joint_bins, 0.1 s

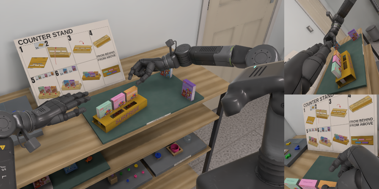R joints 128 8 -140 56 -148 -38 -19, 676 71 134, -29 80 -52, 94 35 2, 17, tips 15 24 125, 15 69 125, 6 43 74, -10 40 66, -22 39 59. L joints 61 74 -20 90 -51 76 133, 496 357 148, 23 -43 -87, -41 77 -49, 30, tips 55 -104 75, 27 -143 97, 4 -153 102, -17 -142 101, -39 -121 88. Torso joints 153. Base. Camera -110 377 697, 73 -32 -60, -40 -92 0

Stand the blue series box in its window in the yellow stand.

128 128 130 128 129 131 126 45 128 128 128 128 128 128 128 128 128 128 128 128 128 128 128 128 128 128 128 128 128 128 79 128 128 128 128 128 128 128 128 128 128 128 128 128 128 128 128 128 128 128
